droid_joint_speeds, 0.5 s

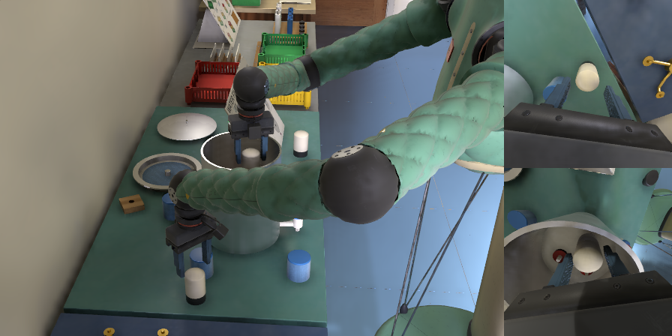R joints 53 24 -63 113 -119 111 148, 645 18 214, 0 -1 -100, -95 -30 0, 57. L joints 90 52 -117 100 85 -63 4, 756 335 105, 0 0 -100, 71 70 0, 63. Torso joints 733. Base. Camera 550 1469 1058, 5 -85 -52, -100 -6 0

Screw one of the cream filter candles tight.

[0.24, 0.09, -0.28, -0.01, 0.19, -0.23, -1.94, 0.49, 0.00, 0.00, 0.00, 0.00, 0.00, 0.00, 0.00, 0.43, 0.000, 0.000, 0.000, 0.000]
